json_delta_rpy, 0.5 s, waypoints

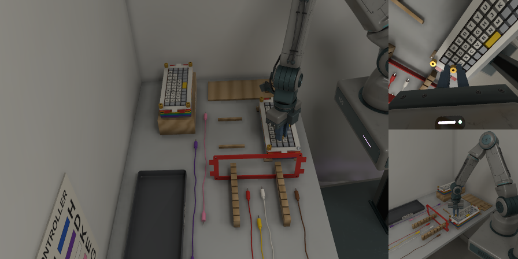R 407 38 80, -1 0 -100, -83 -56 0, 14. Base. Camera 739 930 980, -4 -73 -68, -99 12 -7

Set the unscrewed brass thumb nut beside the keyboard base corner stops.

{"arm": {"position": {"x": 39.2, "y": -26.3, "z": 0.7}, "rotation": {"roll": -0.6, "pitch": -0.4, "yaw": -61.1}, "grip": 0.00}}
